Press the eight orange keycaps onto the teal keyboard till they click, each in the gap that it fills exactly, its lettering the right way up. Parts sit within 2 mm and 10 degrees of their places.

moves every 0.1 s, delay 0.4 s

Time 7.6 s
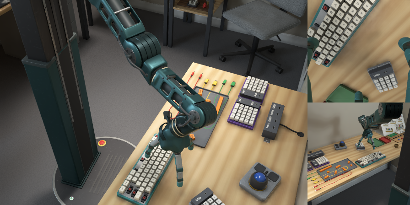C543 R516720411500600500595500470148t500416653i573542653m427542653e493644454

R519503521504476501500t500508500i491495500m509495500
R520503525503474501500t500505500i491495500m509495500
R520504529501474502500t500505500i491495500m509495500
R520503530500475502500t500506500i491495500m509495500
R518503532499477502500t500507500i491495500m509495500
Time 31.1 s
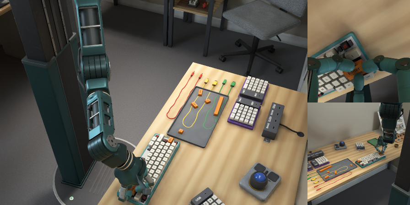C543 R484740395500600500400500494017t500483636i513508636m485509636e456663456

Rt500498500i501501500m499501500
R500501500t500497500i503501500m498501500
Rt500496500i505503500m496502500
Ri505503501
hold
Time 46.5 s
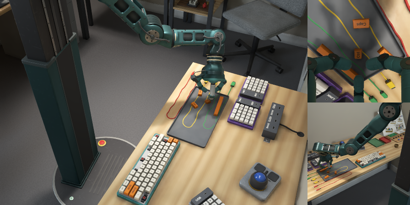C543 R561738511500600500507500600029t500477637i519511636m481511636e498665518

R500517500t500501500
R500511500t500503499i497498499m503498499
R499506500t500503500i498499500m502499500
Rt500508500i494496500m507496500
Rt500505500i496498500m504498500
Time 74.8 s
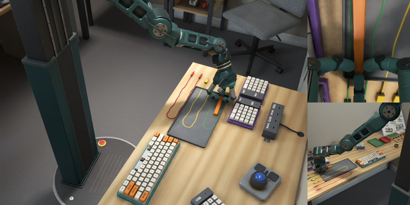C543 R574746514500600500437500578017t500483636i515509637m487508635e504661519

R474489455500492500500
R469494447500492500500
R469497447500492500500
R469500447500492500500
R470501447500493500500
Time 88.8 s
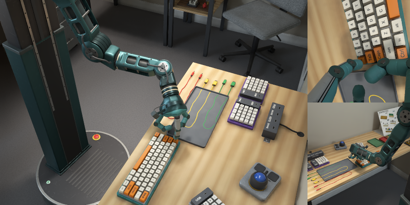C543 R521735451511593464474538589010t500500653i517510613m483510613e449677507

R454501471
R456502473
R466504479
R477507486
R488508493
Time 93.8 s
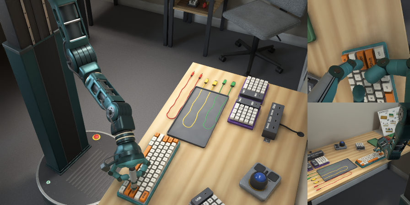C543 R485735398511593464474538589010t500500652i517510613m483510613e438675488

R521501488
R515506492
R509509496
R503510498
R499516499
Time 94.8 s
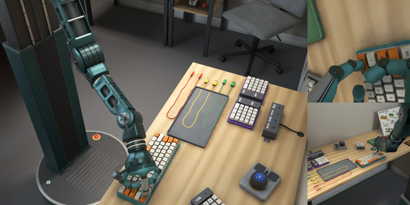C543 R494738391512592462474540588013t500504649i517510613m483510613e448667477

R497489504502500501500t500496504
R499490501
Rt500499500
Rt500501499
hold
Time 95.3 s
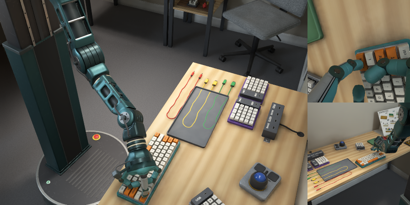C543 R494736392511593464474538589010t500500653i517510613m483510613e446670480

hold
R495494497501501500500
R488485494504502501500
R478476487512503503500
R471472482519503505500
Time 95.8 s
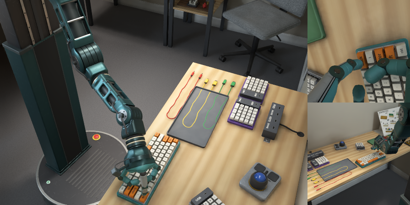C543 R494735393511593464474538589010t500500653i517510613m483510613e445670481

R470475480522502505500
R471484482521502505500
R477491486514502504500
R484495492507501502500
R492498498502501501500
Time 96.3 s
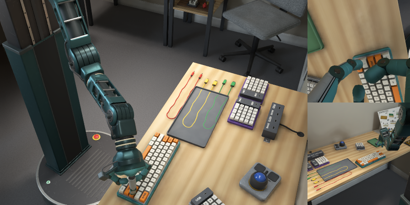C543 R482724386504599486477514596010t500500653i517510613m483510613e444663469

hold
hold
hold
hold
Rt500488504i504502511m497502511
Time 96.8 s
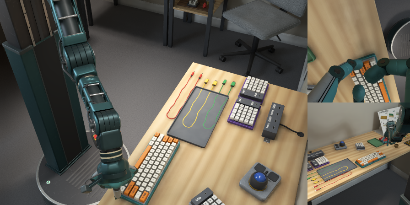C543 R474722383501600500479500598010t500500653i517510613m483510613e444656460

Rt500464509i518511532m482510532
Rt500433504i542524539m459524539
Rt500435498i550529528m450529528
Rt500449491i537522511m463521511
Rt500475493
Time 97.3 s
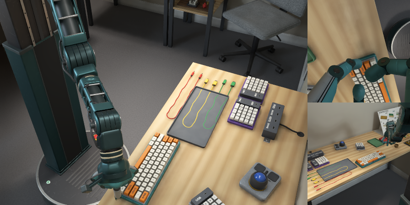C543 R474722383500600500479500598023t500488657i520512625m479512625e444656460

Rt500489496i509505499m492505499
hold
Rt500498499
Rt500499500
Rt500503502i498499501m501499501
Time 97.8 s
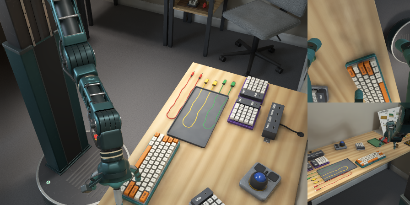C543 R474722383500600500479500598146t500417653i570540653m431540653e444656460

Rt500523508i493496504m506496504
Rt500557510i467481511m533481510
Rt500585499i456474510m544474510
Rt500599473i455474506m545474506
Rt500570471i471483501
Rt500535479m514492499
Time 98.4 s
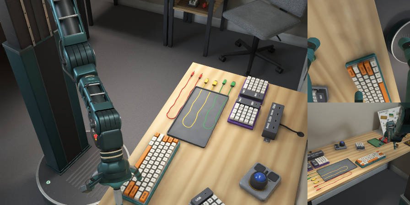C543 R474722383500600500479501598140t500427657i570540654m430541655e444656460

Rt500504497m506497499
Rt500494505i491495493m508495494
Rt500485510i491495479m509495479
Rt500472515i493496460m506496460
Rt500472513i502501456m497502457
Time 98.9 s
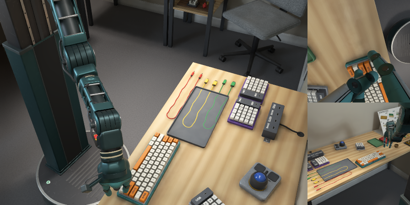C543 R474722383500600500479501598041t500534636i523513663m478513663e444656460

Rt500480508i504502468m494503472
Rt500482509i499500481m499501481
Rt500495501i504502497m498501494
Ri503502499
R505500506500499500500
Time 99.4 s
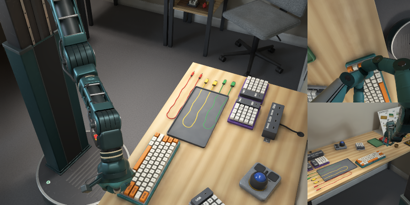C543 R474722383500600500479501598013t500511649i514508624m485508624e444656460

R515500522499497499500
R526500538498495498500
R533500550496493497500
R536500554493492496500
R535501555491492495500
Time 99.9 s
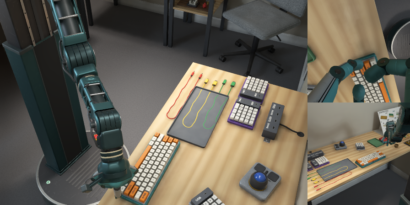C543 R476722384501600499478501597010t500500653i517510613m483510613e444659464

R535501554491491494500
R535501553490490494500
R535504552490490494500
R535510552490491495500
R534516551491491496500
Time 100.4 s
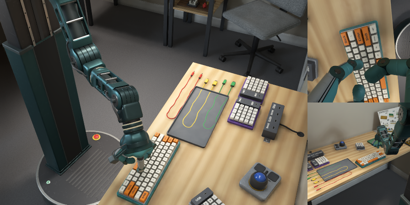C543 R494722411508599488465514593010t500500653i517510613m483510613e442674488

R533523550492490498500
R529527544494491499500
R523526534497493500500
R516521523499495500500
R508515511
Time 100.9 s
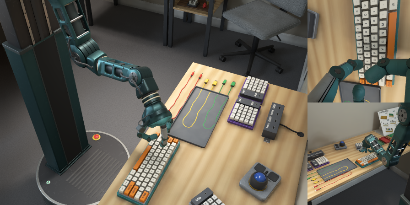C543 R512726438520594473452534581010t500500653i517510613m483510613e438680506

R502514503
R500520500
R498525500
R496525502
Rt500498502
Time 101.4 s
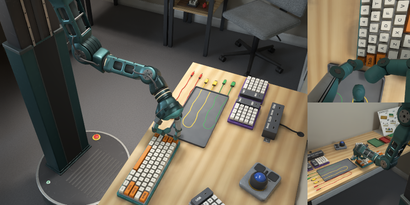C543 R521737451522593470445537574010t500501652i517510613m483510613e439679508

hold
R497518502
R496500502503501503500
R497489502
R500488499t500498503
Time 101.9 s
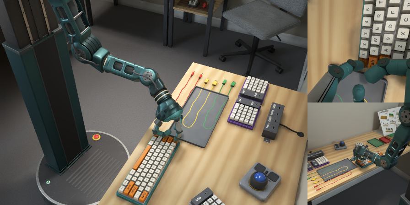C543 R522738450525591468445541573011t500502650i517510613m483510613e440679507

R499493500t500500501
Rt500500499
hold
hold
R493489494503502502500
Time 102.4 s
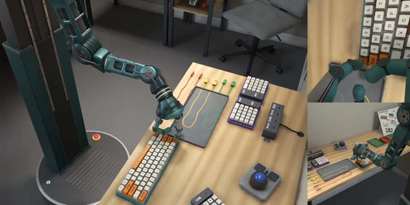C543 R522735451522593470445537575010t500499654i517510613m483510613e439680508

R482476489508504504500
R470469483517507510500
R464471481524508516500
R469479483520506514500
R478490488512504508500
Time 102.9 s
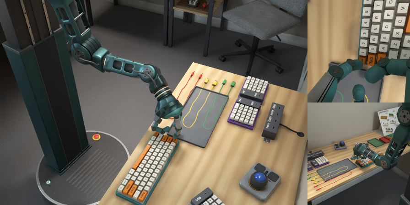C543 R519732449520594472446534577010t500500652i517510613m483510613e438680507

R488497494505503504500
hold
hold
hold
hold
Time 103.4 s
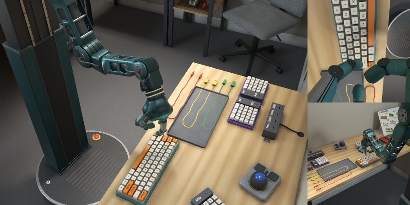C543 R504722442501600500451500587010t500500652i517510613m483510613e444677498

hold
Rt500496502i501501504m499501504
Rt500478507i509505521m491505521
Rt500446508i530517538m470517538
Rt500434502i545526535m455526535
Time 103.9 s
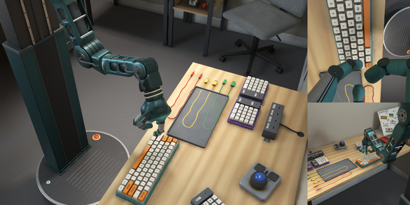C543 R503721442500600500452500588010t500500652i517510613m483510613e444676498

Rt500442496i548527520m452527520
hold
Rt500481494
Rm496503499
Ri501501499
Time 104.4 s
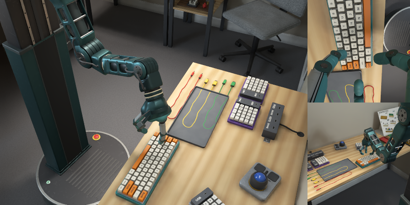C543 R503721442500600500452500588098t500443660i550529652m450529652e444676498

hold
hold
hold
hold
hold
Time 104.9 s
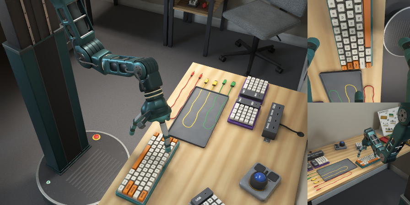C543 R503721442500600500452500588148t500416653i572542653m427542653e444676498

hold
hold
hold
hold
hold
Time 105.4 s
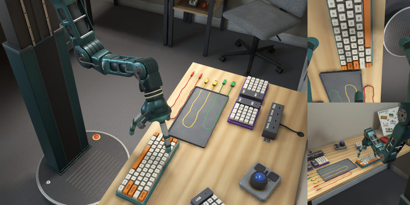C543 R503721442500600500452500588148t500415652i573542652m427542653e444676498

hold
hold
hold
hold
hold
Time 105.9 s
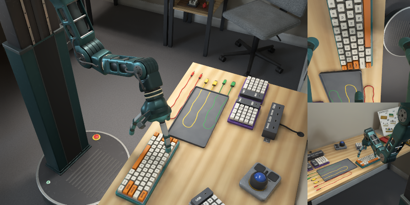C543 R503721442500600500452500588148t500415652i573542652m427542653e444676498

done
